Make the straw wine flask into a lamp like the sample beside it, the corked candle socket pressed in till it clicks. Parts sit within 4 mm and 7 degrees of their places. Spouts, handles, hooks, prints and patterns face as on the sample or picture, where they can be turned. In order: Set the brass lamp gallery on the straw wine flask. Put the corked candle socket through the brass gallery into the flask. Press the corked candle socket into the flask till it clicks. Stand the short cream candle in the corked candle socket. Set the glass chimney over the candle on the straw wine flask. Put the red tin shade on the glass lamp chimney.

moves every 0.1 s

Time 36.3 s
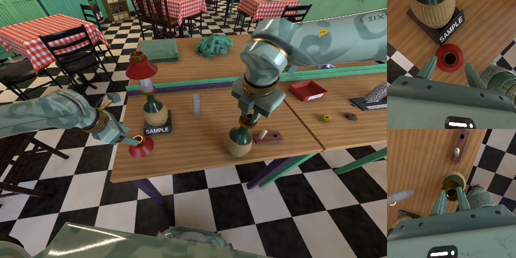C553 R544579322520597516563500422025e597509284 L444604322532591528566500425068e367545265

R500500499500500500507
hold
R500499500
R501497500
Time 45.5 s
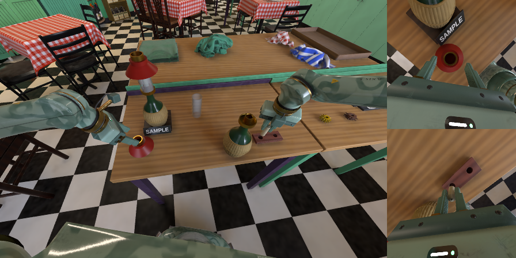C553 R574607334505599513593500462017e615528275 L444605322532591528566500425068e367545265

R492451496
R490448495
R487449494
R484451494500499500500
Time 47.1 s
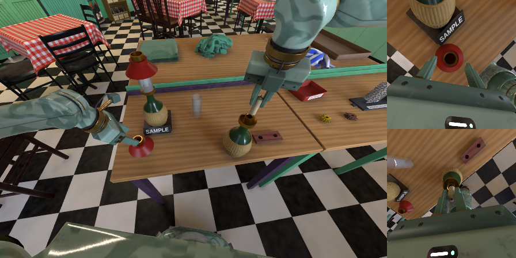C553 R545565323505599512593500464017e603504277 L444604322532591528566500425068e367545265

hold
R499505500
R497511500
R497516500
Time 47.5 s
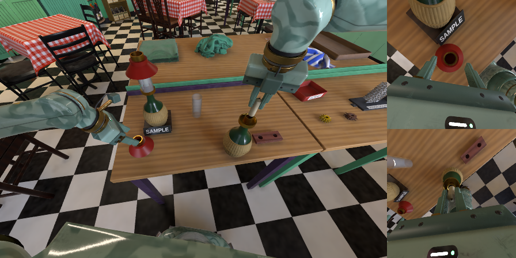C553 R544568323505599512593500464017e603505278 L444604322532591528566500425068e367545265

R499517500
R500518500
R501519499
R501519499500500500500
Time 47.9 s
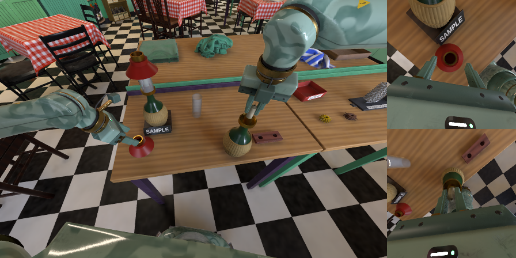C553 R544574323505599513593500464017e603508280 L444605322532591528566500425068e367545265

R501518499
R501519500
R501518500
R501514500
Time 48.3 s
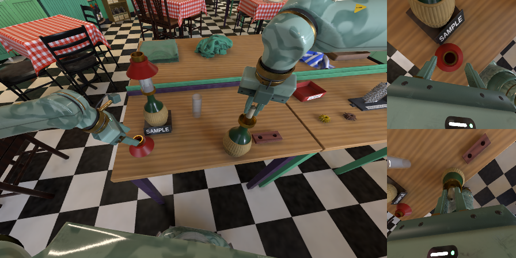C553 R544574324505599514593501464017e603509281 L444605322532591528566500425068e368545266

R501510500
R501505500
R501502499
R501501499
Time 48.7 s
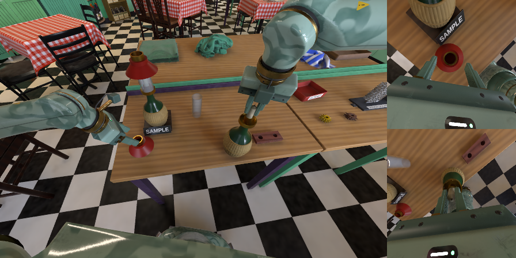C553 R544574323505599513593500464017e603508280 L444604322532591528566500425068e367545265

hold
hold
R501501499500500499540
R501501499500500499540
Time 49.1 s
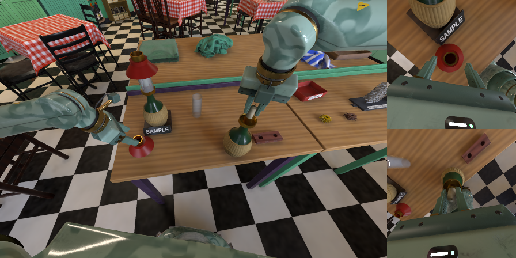C553 R544574323505599513593500464021e603508280 L444604322532591528566500425068e367545265

R501501500500500500540
R500500500500500500523
hold
hold
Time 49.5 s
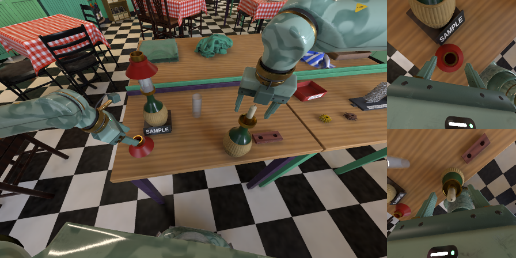C553 R544574323505599513593500464075e603508280 L444604322532591528566500425068e367545265

R500494499
R500484498
R499472498
R497462499
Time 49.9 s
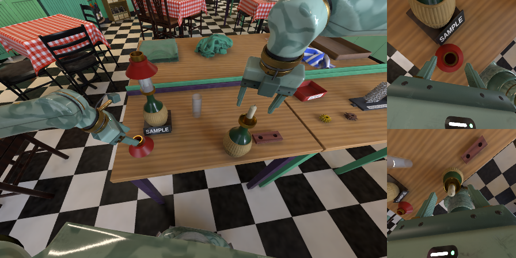C553 R544566322505599513593500464075e602505278 L444604322532591528566500425068e367545265

R489461507502499499500
R478468519504498499500
R467484530506496498500
R462501537508496498500
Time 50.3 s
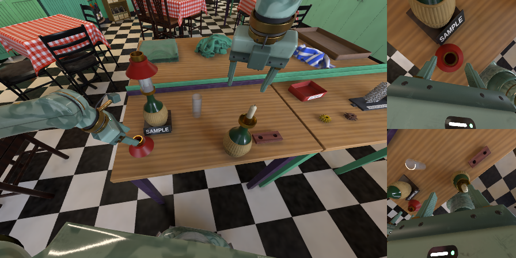C553 R536556330506598518594500467075e593499281 L444604322532591528566500425068e367545265

R462516539510495498500
R464524539511495498500
R465530539512495497500
R467533538512495497500
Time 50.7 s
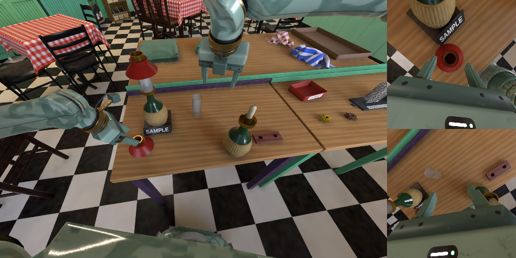C553 R520564346509594532596500473075e576504290 L444604322532591528566500425068e367545265

R469535537512494497500
R471536537512494498500
R474539535511495498500
R479541531509496499500
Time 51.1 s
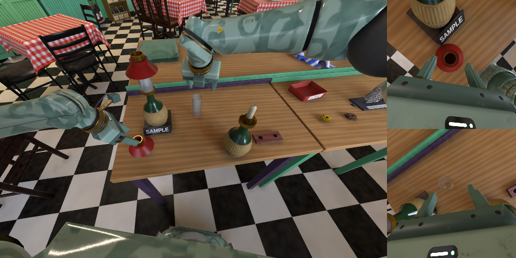C553 R507581362510587547598500481075e562515296 L444604322532591528566500425068e367545265

R486537524507497499500
R494529514
R499518506502499500500
R500508502
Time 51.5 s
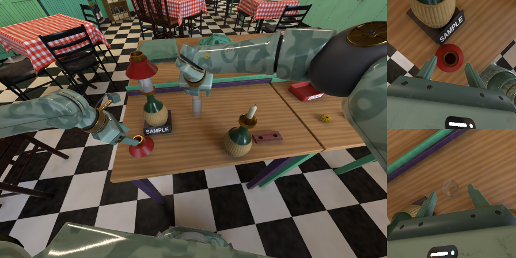C553 R505591368509585551598500483075e556524298 L444604322532591528566500425068e367545265

R500502501
hold
hold
hold
R500509502
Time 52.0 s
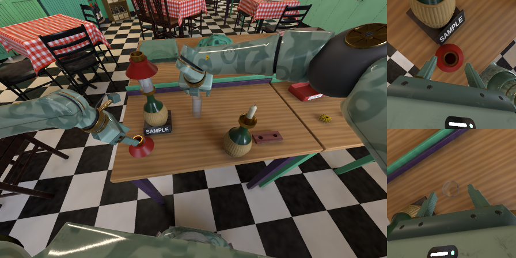C553 R505591368509585552599500483075e556525298 L444605322532591528566500425068e367545265

R499518506
R500528509
R500531510
R501527507
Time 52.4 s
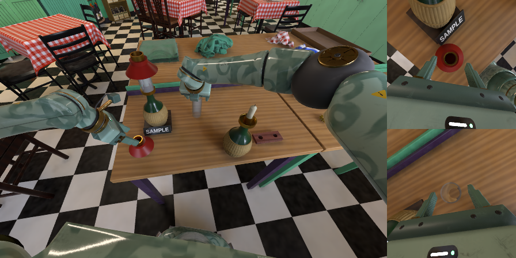C553 R505602371509585552598500483075e553533299 L444605322532591528566500425068e367545265

R501519504
R501509502
hold
hold
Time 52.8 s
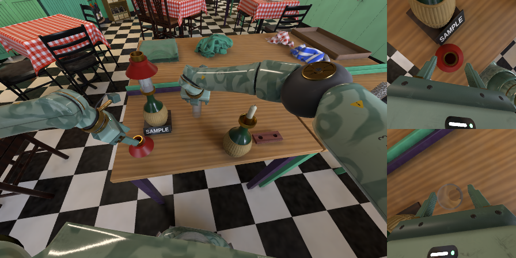C553 R505607373509585552598500483075e551537299 L444604322532591528566500425068e367545265

hold
R500499500500500500466
hold
hold
